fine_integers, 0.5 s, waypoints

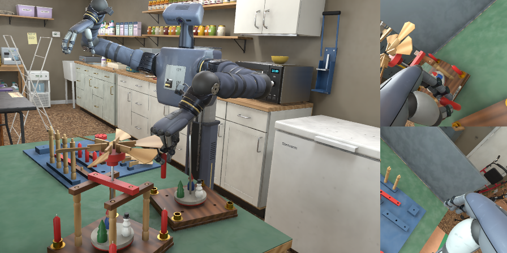R 461 -229 412, 0 0 -100, 100 0 0, 96, tips 15 -12 123, 21 106 124, 4 106 125, -13 107 122, -28 104 102. L 654 480 173, 2 0 -100, -96 29 -2, 5, tips 15 -35 124, 24 -54 126, 6 -56 125, -10 -42 56, -22 -42 51. Base. Camera 1236 1057 466, -74 -63 -24, -66 75 5
46073,-22866,41231,-22213,-22197,0,9600,1495,-1204,12306,2111,10565,12424,395,10633,12532,-1254,10668,12163,-2814,10436,10223,65411,48046,17268,-18623,25070,-201,514,1489,-3509,12418,2416,-5439,12578,639,-5608,12525,-1046,-4242,5645,-2168,-4182,5126,0,0,0

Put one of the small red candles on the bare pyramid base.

46111,-22842,41226,-22213,-22200,7,9600,1492,-1200,12307,2113,10562,12425,393,10631,12533,-1256,10666,12164,-2815,10434,10224,66212,54376,10815,-21342,22651,-172,0,1682,-4588,12127,2246,-4836,12369,611,-5115,12316,-1070,-4264,5613,-2122,-4184,5099,-1,1,1
